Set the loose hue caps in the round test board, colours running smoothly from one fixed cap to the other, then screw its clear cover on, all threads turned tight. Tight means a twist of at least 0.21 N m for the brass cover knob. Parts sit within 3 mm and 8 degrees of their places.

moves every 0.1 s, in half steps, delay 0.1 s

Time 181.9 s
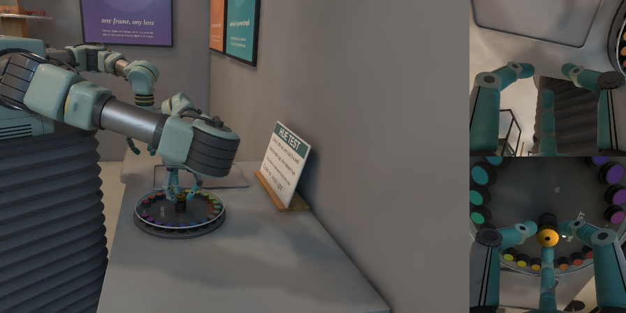C519 R469606472500600500401500486032t500476647i521512646m479512647e492548407 L434592525500600500579500439039t500528647i524486647m476487646e379524570

R498496498500360500500
R498496500500360500500
R498496500500360500500
R498498500500360500500
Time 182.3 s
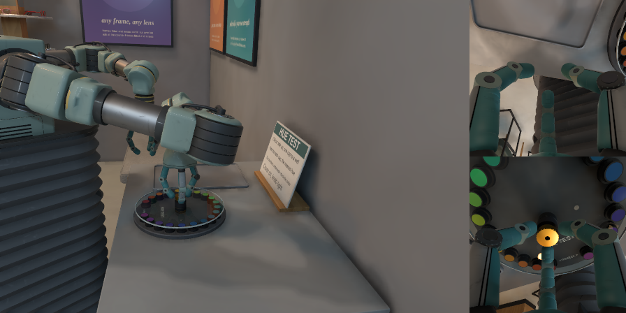C519 R469606472500600500444500417032t500476647i521512646m479512647e493543407 L434592525500600500579500439039t500528647i524486647m476487646e379524570

R498498498500358500500
R498498498500358500500
R498496500500358500500
R498496500500360500500
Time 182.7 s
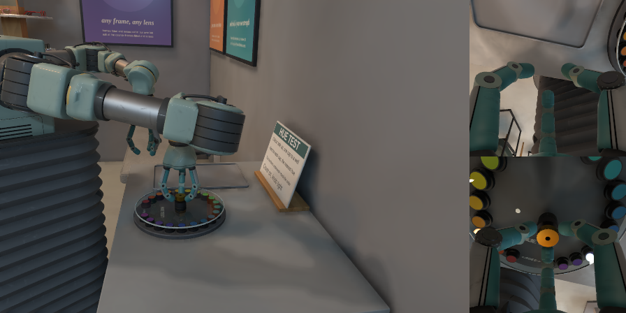C519 R469606472500600500524500403033t500476647i521512646m479512647e494538408 L434592525500600500579500439039t500528647i524486647m476487646e379524570

R498496500500360500500
R498496500500360500500
R498498500500358500500
R496498499500358500500
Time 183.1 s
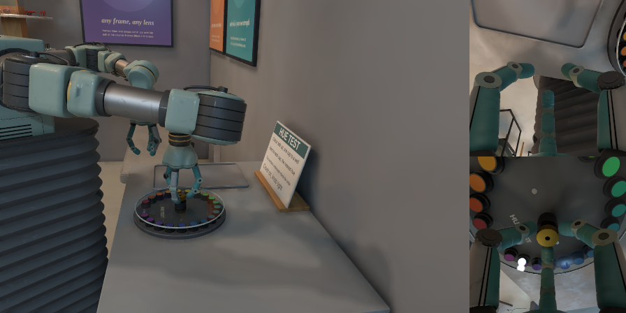C519 R469606472500600500588500452033t500476647i521512646m479512647e495534409 L434592525500600500579500439039t500528647i524486647m476487646e379524570

R498498498500358500500
R498496500500360500500
R498496500500360500500
R498496500500360500500e504468513
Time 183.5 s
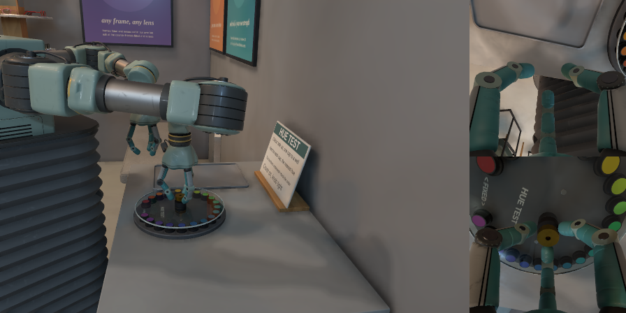C519 R469606472500600500595500533033t500476647i521512646m479512647e495529410 L434592525500600500579500439039t500528647i524486647m476487646e379524570

R496498501500358500500
R496498501500366500500t500505500i497499501m504498500
R498498500500404500500i497498501
R498498498t500505500i496498500m504498500
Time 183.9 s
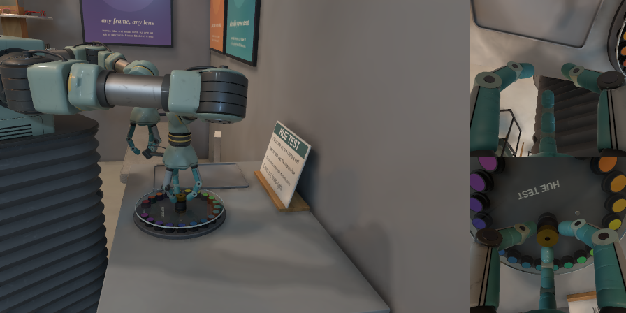C519 R469606472500600500542500591030t500478647i520512647m480511647e495525411 L434592525500600500579500439039t500528647i524486647m476487646e379524570

Rt500501500i495497500m505497500
Rt500504498i495497498m505497498
Rt500509496i490494495m510494495
Rt500513494i486492491m515492491
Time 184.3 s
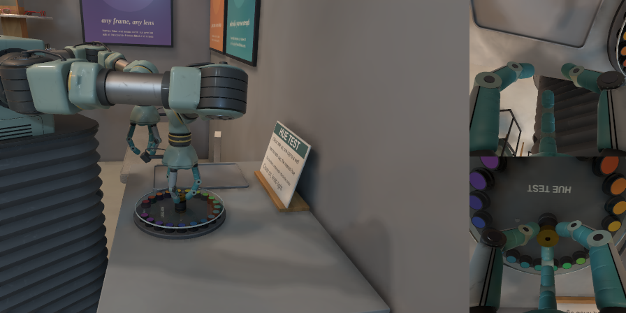C519 R469606472500600500529500596022t500481646i516509646m483510646e495524411 L434592525500600500579500439039t500528647i524486647m476487646e379524570

Ri486492492
Rm514492492
R498496500500524500500
R498496500500568500500
R498496500500610498500
R498496500500632498500
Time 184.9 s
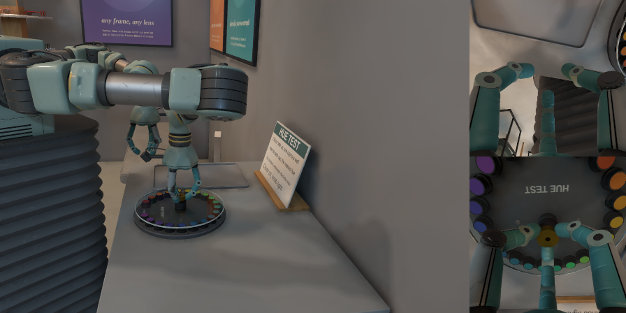C519 R469606472500600500550500587022t500481646i516509646m484510646e495526411 L434592525500600500579500439039t500528647i524486647m476487646e379524570

R498496500500638500500t500512494i485492492m514491492
R498496500500640500500t500514493i483491490m516489490
R498496498500642500500t500516492i481490489m518488489
R498496498500642500500i480490488m519488488
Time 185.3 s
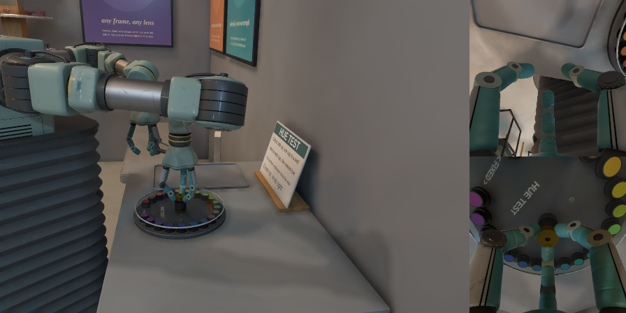C519 R469607472500600500597500524022t500481646i516509646m484510646e495531410 L434592525500600500579500439039t500528647i524486647m476487646e379524570

R498496498500642498500t500516492
R498496498500642498500
R498496498500642498500
R498496498500642500500
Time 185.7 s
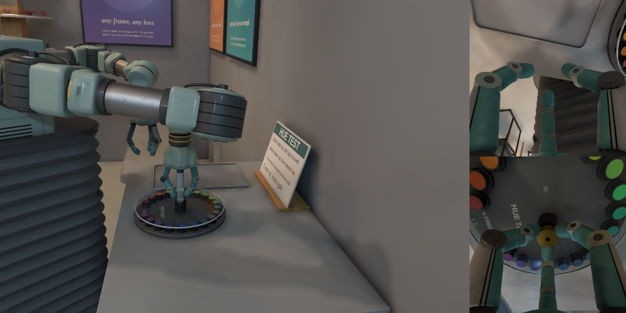C519 R469607472500600500583500444021t500482646i516509646m484510646e494536408 L434592525500600500579500439039t500528647i524486647m476487646e379524570

R496496499500640500500e497522496
R496496499500640500500
R496496499500640498500
R496496501500642500500
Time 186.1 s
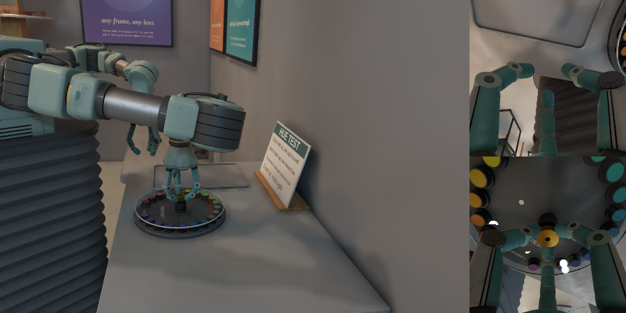C519 R469607472500600500514500401021t500481646i516509646m484509646e494540407 L434592525500600500579500439039t500528647i524486647m476487646e379525570

R496496501500642500500
R496496501500642500500
R496496499500642500500
R496496499500640500500
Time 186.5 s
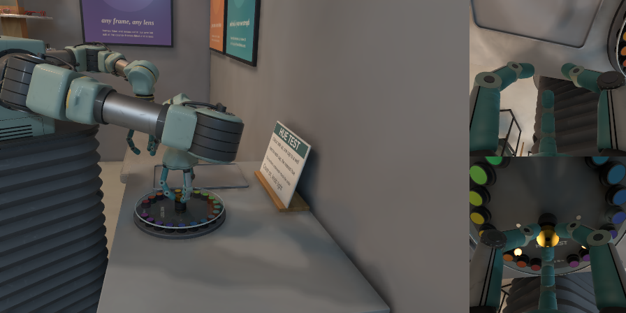C519 R469607472500600500436500423021t500481646i516509646m484509646e493545406 L434592525500600500579500439039t500528647i524486647m476487646e379524570

R496496501500640500500
R496496501498640500500
R496496501500642500500
R496496501500642500500
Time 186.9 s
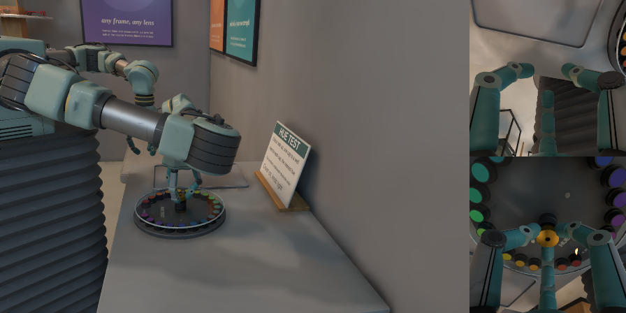C519 R469607472500600500400500495021t500481646i516509646m484509646e491551406 L434592525500600500579500439039t500528647i524486647m476487646e379525570

R496496501500642500500
R496496501500640500500m519487488
R498496500500640500500
R498496500500640500500
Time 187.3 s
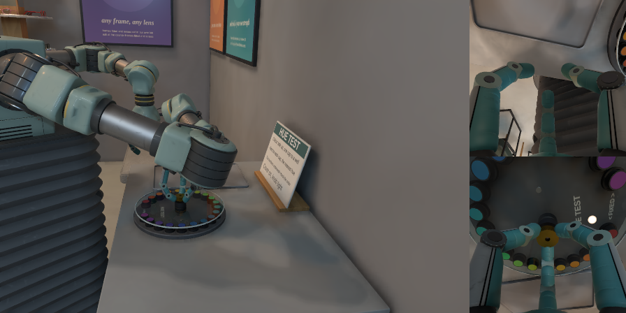C519 R469607472500600500429500571021t500481646i516509646m483509646e489557406 L434592525500600500579500439039t500528647i524486647m476487646e379525570

R498496500500616500500t500508496i490495495m510493495
R498496500500572500500t500499500i500499500m501500500
R498494500500508500500t500498500i501501500m499501500
R498496500500440500500t500498500i502501500m498501500
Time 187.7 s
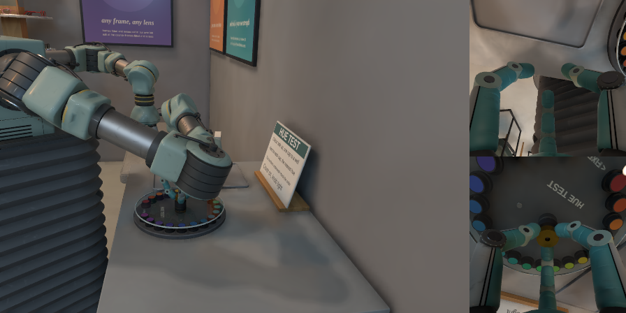C519 R469607472500600500482500598024t500480646i517509646m483510646e488561406 L434592525500600500579500439039t500528647i524486647m476487646e379525570

R498496498500392498500t500498500i502502500m498501500
R498496498500368498500
R498496498500362500500
R496498501500360500500t500499500m499501500
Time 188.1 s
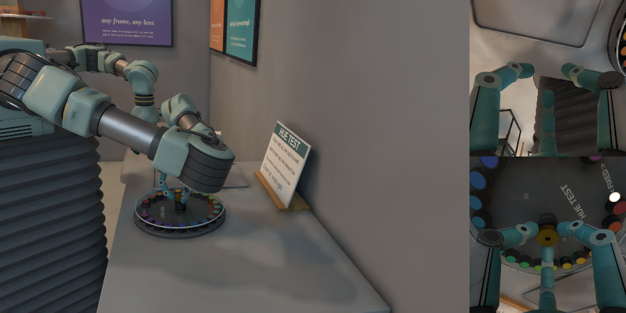C519 R469606472500600500430500571029t500478646i519511646m481511646e490555406 L434592525500600500579500439039t500528647i524486647m476487646e379525570

R498498500500360500500t500499500i501501500
R498498500500358500500t500499500m499501500
R498496498500358500500t500499500i501501500m499501500
R498496498500358500500t500499500i501500500
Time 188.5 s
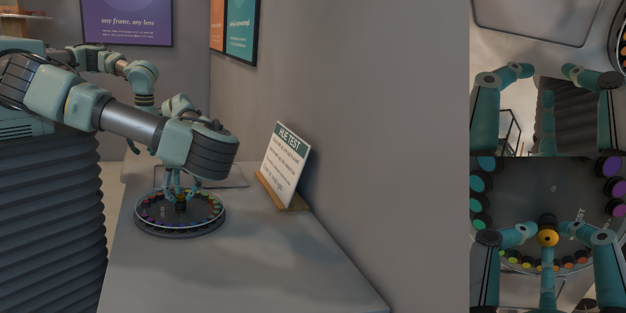C519 R469607472500600500400500496031t500477646i520512646m480512646e492549406 L434592525500600500579500439039t500528647i524486647m476487646e379525570

R498496498500360500500
R498496500500360500500
R498498500500360500500
R498498500500360500500
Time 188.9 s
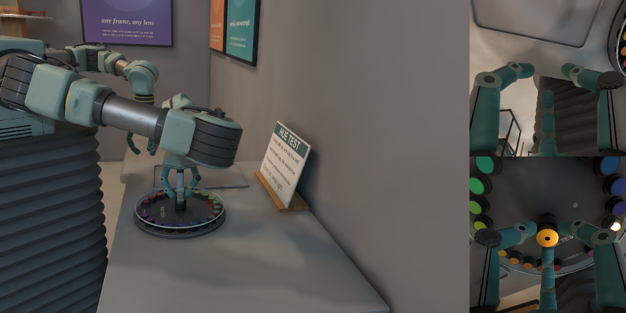C519 R469606472500600500436500423032t500476646i521512646m479512646e493544407 L434592525500600500579500439039t500528647i524486647m476487646e379525570

R498498498500360500500
R498496498500358500500
R498496498500358500500
R496496501500358500500
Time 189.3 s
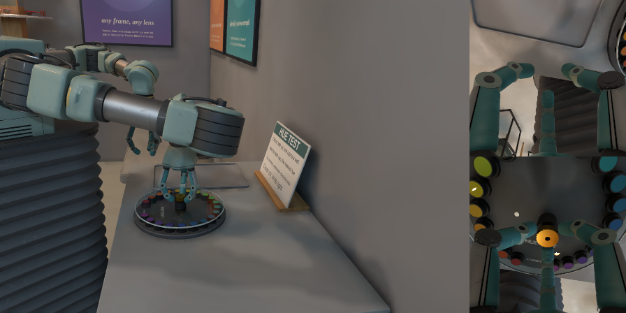C519 R469607472500600500513500401032t500476646i521512646m479512646e494539408 L434592525500600500579500439039t500528647i524486647m476487646e379525570

R496496501500360500500
R496496501500360500500e506466509
R498498500500360500500
R498498500500358500500
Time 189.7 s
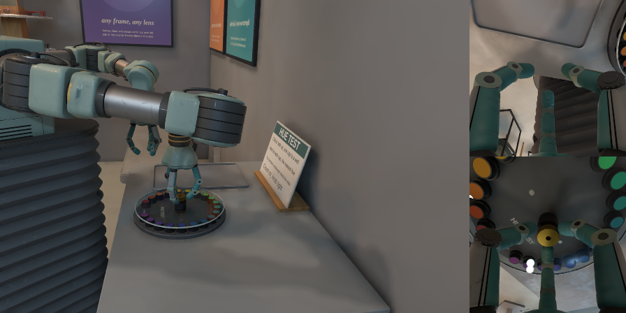C519 R469606472500600500582500443032t500476646i521512646m479512646e495534409 L434592525500600500579500439039t500528647i524486647m476487646e379524570

R498498500500358500500
R498496500500358500500
R498496498500360500500
R498496498500360500500
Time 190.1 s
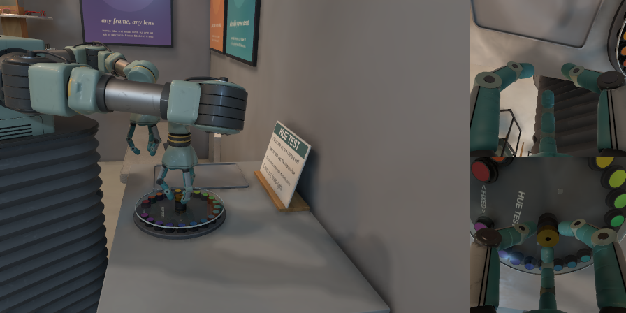C519 R469607472500600500597500523032t500476646i521512646m479512646e495529410 L434592525500600500579500439039t500528647i524486647m476487646e379524570

R498498500500360500500
R498498500500358500500
R498498500500384500500t500505500i496498500m504498500
R498498500500428500500
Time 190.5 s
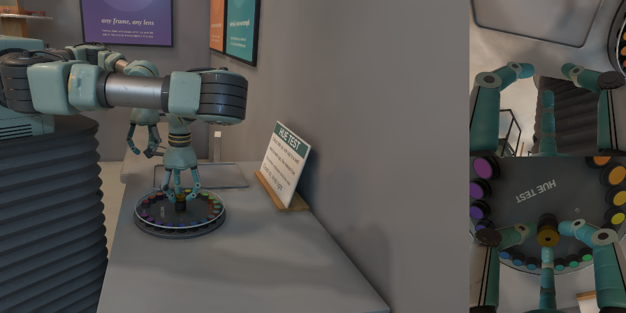C519 R469607472500600500549500587032t500476646i521512646m479512646e495525411 L434592525500600500579500439039t500528647i524486647m476487646e379524570

Rm504498500
Rt500502500i496498500m504497500
Rt500504498i496498498m504497498
Rt500510496i488493494m512493494
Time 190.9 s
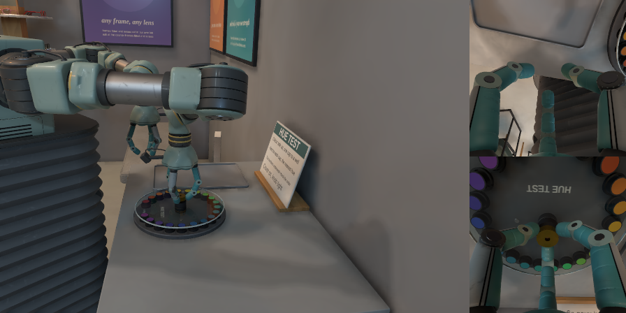C519 R469607472500600500529500596023t500480646i517510646m483510646e495525412 L434592525500600500579500439039t500528647i524486647m476487646e379524570

R498498498t500516492i481489489m520489488
Rt500517492i480488488m521489488
Rm520489488
Rt500511495i487492493m513492493
R498496500500524500500
R498496500500568500500
R498496500500610500500
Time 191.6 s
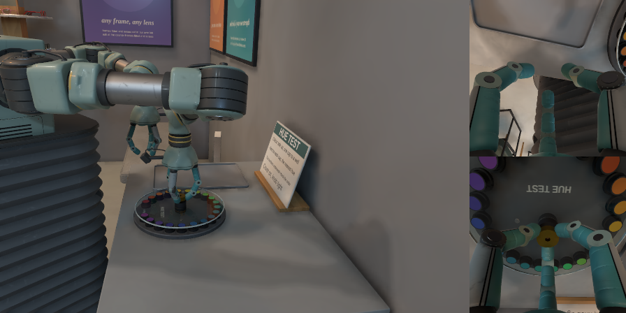C519 R469607472500600500536500593022t500481646i516509646m484510646e495525411 L434592525500600500579500439039t500528647i524486647m476487646e379524570

R498496500500632500500
R498496498500638500500t500512495i485492492m514491492
R498498498500640500500t500513494i483491491m516489491
R496498499500642500500t500515493i481490489m518488489
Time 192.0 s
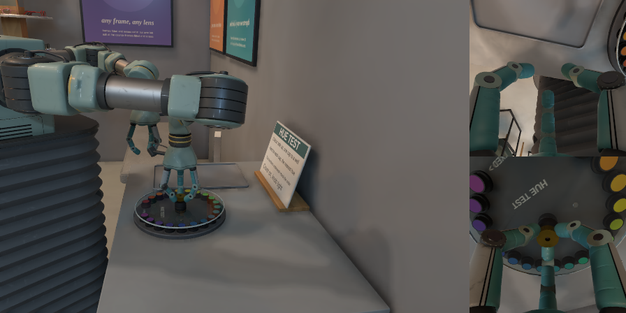C519 R469607472500600500590500543022t500481646i516509646m484510646e495530410 L434592525500600500579500439039t500528647i524486647m476487646e379524570

R496498499500642500500t500516492i480489488m519488488
R496496499500642500500e498520498
R498496500500640500500
R498496500500640500500
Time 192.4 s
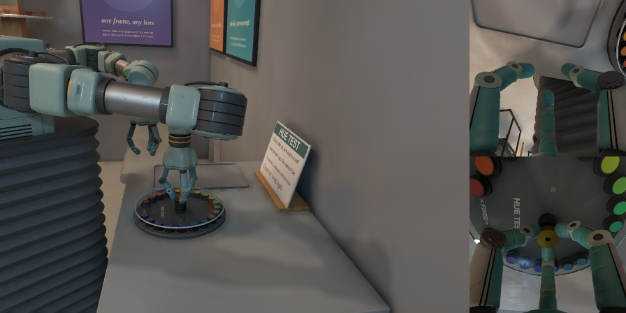C519 R469607472500600500593500462021t500481646i516509646m484510646e495534409 L434592525500600500579500439039t500528647i524486647m476487646e379524570

R498498500500642500500
R496498501500642500500
R498496498500642500500
R496496499500640500500
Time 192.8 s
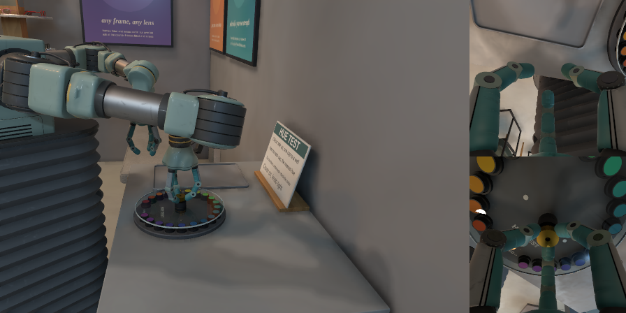C519 R469607472500600500534500406021t500482646i516509646m484510646e494539407 L434592525500600500579500439039t500528647i524486647m476487646e379524570

R496496501498642500500
R496498501498642500500
R498498500500642500500
R498496498500640498500
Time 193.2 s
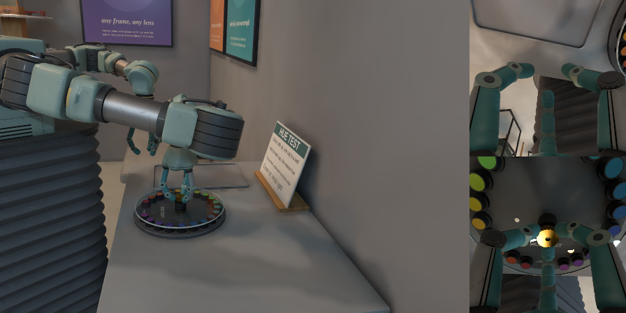C519 R469607472500600500453500412021t500481646i516509646m484510646e493544407 L434592525500600500579500439039t500528647i524486647m476487646e379524570

R496496499500640498500i480490488m518487488
R496498501500640500500
R498498500500642500500
R498496500500642500500
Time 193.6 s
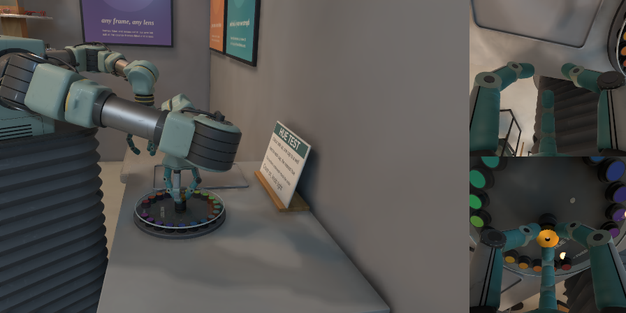C519 R469607472500600500403500474021t500481646i516509646m484509646e492549406 L434592525500600500579500439039t500528647i524486647m476487646e379524570

R496496501500642500500
R496498501500642500500
R498498500500640500500
R498498500500640500500
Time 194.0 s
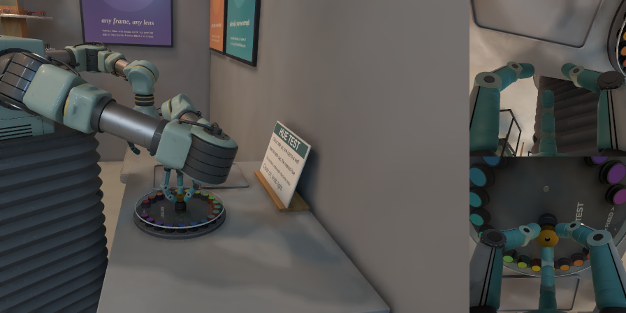C519 R469607472500600500416500555021t500481646i516509645m484509646e490555406 L434592525500600500579500439039t500528647i524486647m476487646e379524570

R498496500500640500500
R498496500500616500500t500508496i490494495m510494495
R498496500500572500500t500501500i499500500m501500500
R498496500500508500500t500499500i501501500m499501500
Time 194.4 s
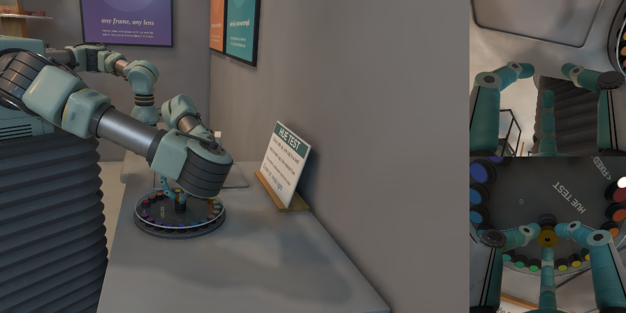C519 R469607472500600500477500597022t500481646i516509646m483509646e488561406 L434592525500600500579500439039t500528647i524486647m476487646e379524570

R498496498500440500500t500497500i502502500m498501500
R498496498500392500500m498501500
R498496500500368500500
R498496500500362500500i501500500
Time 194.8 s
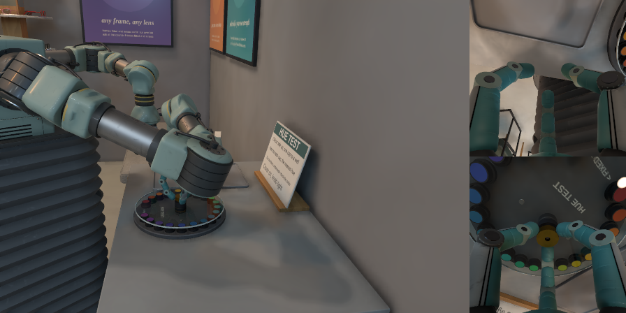C519 R469607472500600500446500584028t500478646i518511646m481511646e489557406 L434592525500600500579500439039t500528647i524486647m476487646e379524570

R498496500500360500500t500499500i501500500m499500500
R498498498500360500500i502501500m499501500
R498498498500360500500t500499500
R496498499500360500500t500499500m499501500
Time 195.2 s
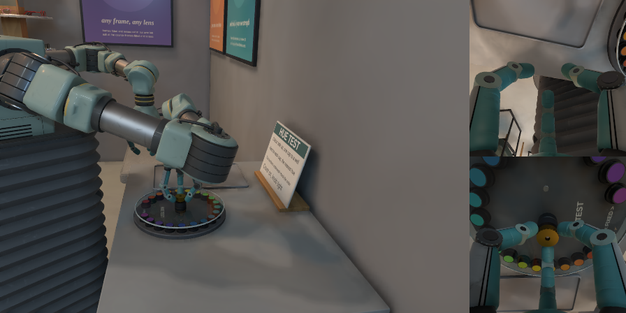C519 R469607472500600500401500517030t500477646i520511646m480511646e491551406 L434592525500600500579500439039t500528647i524486647m476487646e379524570

R496496501500360500500
R496496501500358500500m499500500
R498496500500358500500
R498498498500358500500
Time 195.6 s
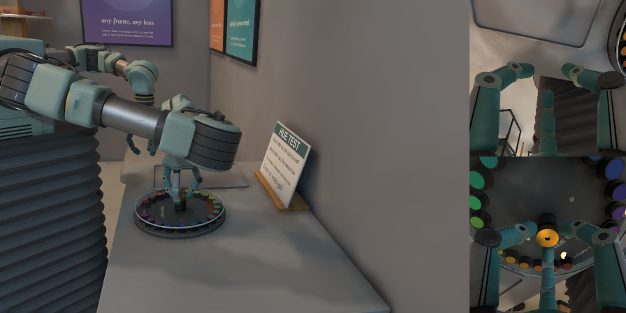C519 R469607472500600499421500439032t500476646i520512646m479512646e493545407 L434592525500600500579500439039t500528647i524486647m476487646e379524570

R498498498500360500500
R498496498500360500500
R498496500500360500500
R498496500500360500500
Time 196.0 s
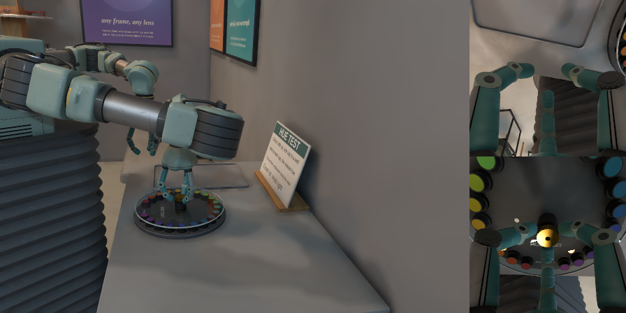C519 R469607472500600500492500400032t500476646i520512646m479512646e494540408 L434592525500600500579500439039t500528647i524486647m476487646e379524570

R498498500500360502500
R498498500500360502500
R498496498500360500500
R498496498500358500500e504468511
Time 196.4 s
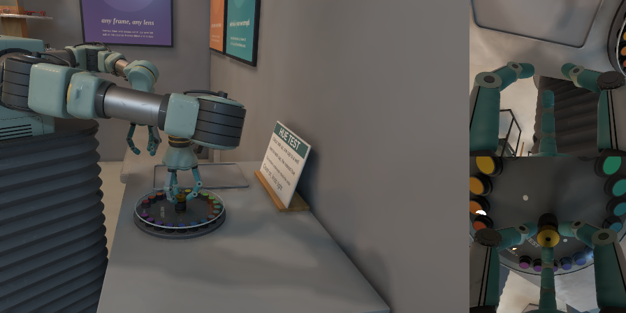C519 R469607472500600500568500427032t500476646i520512646m479512646e494536408 L434592525500600500579500439039t500528647i524486647m476487646e379524570

R498496498500358500500
R498498500500358500500
R498498500500360500500
R498496500500360500500
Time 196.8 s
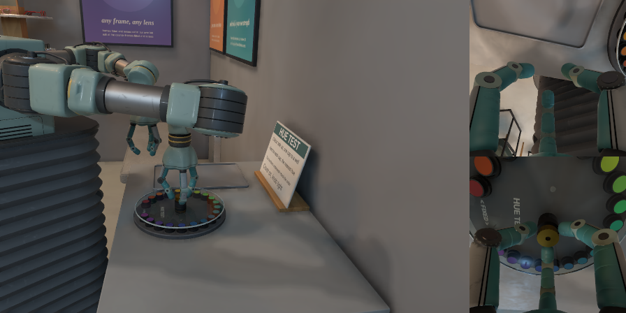C519 R469607472500600500600500501032t500476646i520512646m479512646e495531410 L434592525500600500579500439039t500528647i524486647m476487646e379525570

R498496500500360500500
R498498500500384500500t500504500i497498500m504498500
R496498501500428500500
R498498498
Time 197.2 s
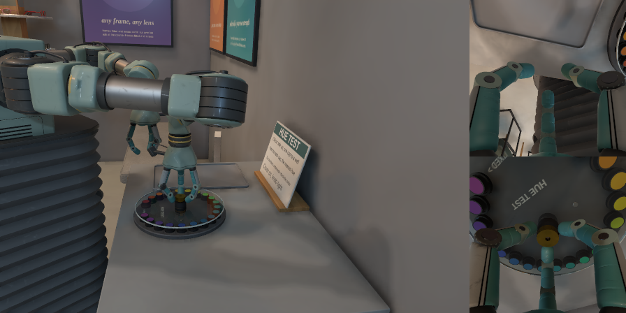C519 R469607472500600500572500570029t500478646i519511646m480511646e495527411 L434592525500600500579500439039t500528647i524486647m476487646e379524570

R498498498t500504500i497498500m504498500
R498498498500498500500t500499501i497498501m500501500
Rt500502499i497498499m504498498
Rt500509496i489493494m512493494
